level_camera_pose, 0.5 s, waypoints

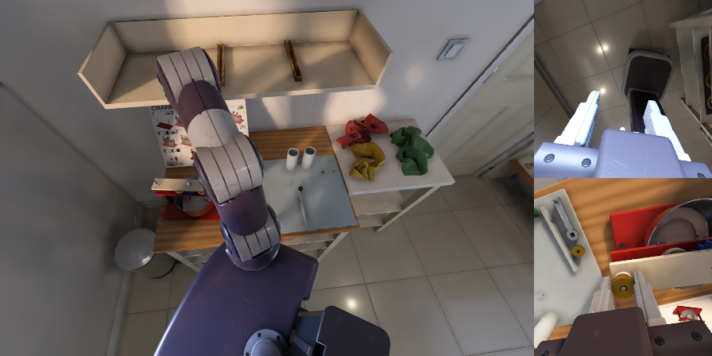R -173 707 418, 1 100 0, -100 1 0, 29. L -393 608 -171, 0 100 0, 40 0 92, 60. Base. Head -67 58. Camera 901, 0 85 53, 100 0 0
R457677355501600500400501500029 L402652207500600500540500592060 B500500500 E500500

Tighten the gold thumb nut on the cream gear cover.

R457677355501600500454500589023 E501500
